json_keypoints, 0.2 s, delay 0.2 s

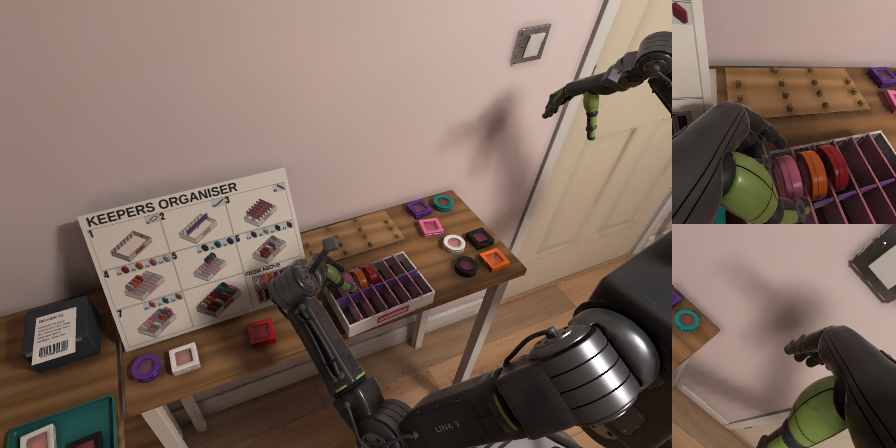R 450 -332 1077, 0 0 -100, 100 0 0, 96, tips 15 -12 123, 21 106 124, 4 106 125, -13 107 122, -28 104 102. L 506 252 846, -21 -69 -69, -98 15 14, 36, tips 15 -12 125, 15 -82 126, 6 -43 74, -10 -40 66, -21 -39 58. Base. Camera -24 613 1621, 61 -39 -69, -54 -84 -1
{"right": {"points": [450.5, -332.4, 1197.5, 392.3, -332.3, 1077.6, 508.3, -332.4, 1077.4], "thumb": [14.9, -11.9, 123.1], "index": [21.1, 105.6, 124.2], "middle": [3.9, 106.2, 125.3], "ring": [-12.6, 106.7, 121.6], "little": [-28.2, 104.3, 102.2]}, "left": {"points": [531.1, 334.7, 929.2, 479.1, 255.9, 850.0, 533.9, 247.8, 841.9], "thumb": [15.1, -11.7, 124.6], "index": [14.9, -81.9, 125.8], "middle": [6.5, -43.5, 73.7], "ring": [-9.7, -40.2, 65.6], "little": [-21.4, -38.8, 58.5]}, "base": [0.0, 0.0, 0.000]}

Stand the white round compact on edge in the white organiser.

{"right": {"points": [450.4, -332.4, 1197.5, 392.3, -332.3, 1077.6, 508.3, -332.4, 1077.5]}, "left": {"points": [527.6, 313.9, 964.7, 477.6, 243.8, 876.2, 533.6, 231.1, 873.4], "thumb": [15.1, -11.1, 124.6], "index": [14.9, -82.9, 125.8], "middle": [6.5, -43.5, 73.8], "ring": [-9.7, -40.3, 65.9], "little": [-21.3, -38.8, 59.3]}, "base": [0.0, -0.1, 0.000]}
